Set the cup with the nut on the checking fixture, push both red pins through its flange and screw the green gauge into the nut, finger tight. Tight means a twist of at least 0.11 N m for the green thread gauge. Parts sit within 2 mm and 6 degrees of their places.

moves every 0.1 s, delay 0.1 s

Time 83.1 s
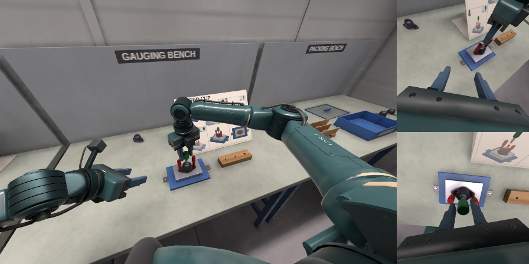C536 R488602346501600500568499573034e561550329 L452592315531571563590500456056e371559239

hold
R500500500500500500483
hold
hold
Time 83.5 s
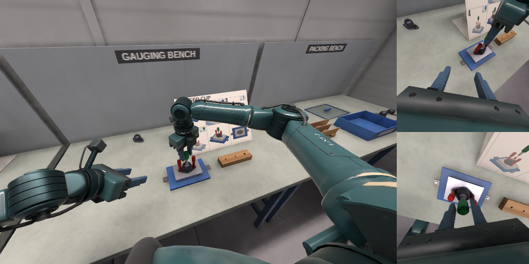C536 R488602346501600500565499576029e561550329 L451592315531571563590500456056e371559239

hold
R500500500500504500500
R500500500500523500500
R500500500500544500493e500500500
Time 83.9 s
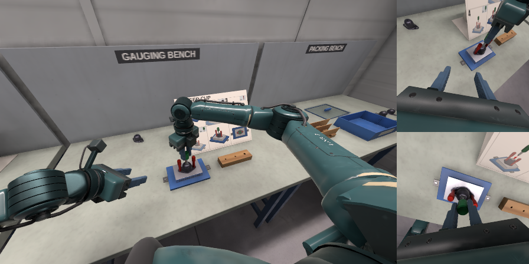C536 R488602346501600500569499572022e561550329 L451592315531571563590500456056e371559239

R500500500500555500504
R500500500500557500500
R500500500500556501500
R500500500500557501500e499502500
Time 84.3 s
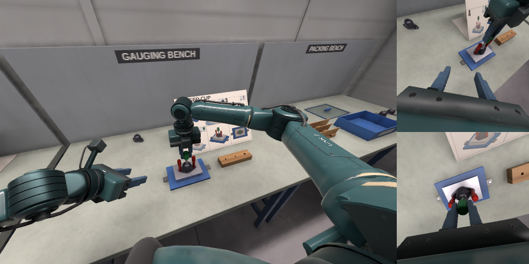C536 R488602346501600500600499502022e561552329 L451592315531571563590500456056e371559239

R499500500500557501500
R499500500500557500500
R500500500500557501500
R500500500500557501500e502504499
